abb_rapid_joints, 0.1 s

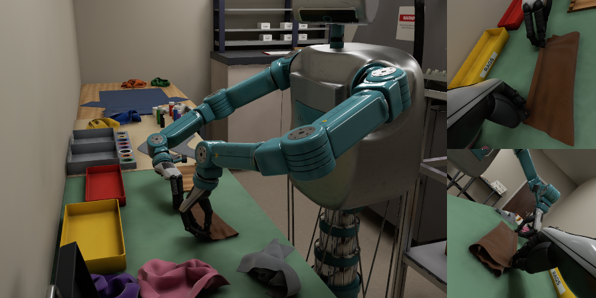R joints 65 29 -81 57 139 -60 -98, 506 -86 27, -3 43 -90, -7 90 43, 0, tips 17 44 125, 23 55 127, 5 50 126. L joints 78 30 -95 94 63 -67 44, 467 103 29, -34 15 -93, -84 40 37, 0, tips 19 -46 121, 23 -60 126, 4 -52 124. Torso joints 341. Base. Camera 712 1114 589, -27 -91 -31, -96 28 0
T_ROB_R: MoveAbsJ [64.6,29.4,-80.6,57.0,139.3,-59.9,-98.2], vmax, fine, tool0;
T_ROB_R: g_MoveTo 0.0;
T_ROB_R: Set_thumb [16.6,43.8,124.6];
T_ROB_R: Set_index [23.4,55.1,127.0];
T_ROB_R: Set_middle [4.6,50.3,126.3];
T_ROB_L: MoveAbsJ [78.2,29.8,-94.7,93.8,63.1,-66.5,44.3], vmax, fine, tool0;
T_ROB_L: g_MoveTo 0.0;
T_ROB_L: Set_thumb [19.3,-46.3,121.5];
T_ROB_L: Set_index [22.6,-59.7,126.4];
T_ROB_L: Set_middle [3.9,-52.1,123.6];
Set_torso [341.3];
Set_base [0.0,0.0,0.0];

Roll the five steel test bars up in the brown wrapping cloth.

T_ROB_R: MoveAbsJ [64.9,29.6,-80.8,56.8,138.9,-60.1,-98.1], vmax, fine, tool0;
T_ROB_R: Set_thumb [16.4,59.9,118.0];
T_ROB_R: Set_index [19.9,37.6,121.0];
T_ROB_R: Set_middle [4.9,43.3,122.6];
T_ROB_L: MoveAbsJ [78.1,30.2,-94.8,94.0,62.9,-66.6,44.2], vmax, fine, tool0;
T_ROB_L: Set_thumb [16.7,-53.1,118.5];
T_ROB_L: Set_index [20.7,-45.0,121.0];
T_ROB_L: Set_middle [4.0,-51.5,123.4];
Set_base [0.1,-0.1,0.0];
